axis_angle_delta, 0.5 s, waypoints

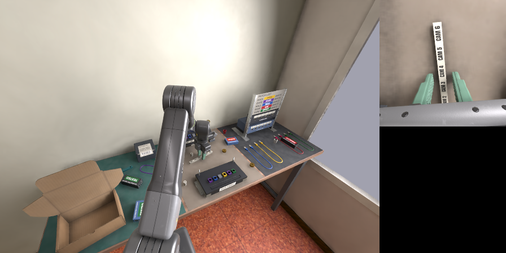R 518 -383 19, 0 0 -100, -98 -17 0, 32. Base. Camera -87 -37 731, 75 -33 -57, -40 -92 0

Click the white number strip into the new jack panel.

position: 0.0 0.0 0.0; gripper: 0.0
base: 0.0 0.0 0.0
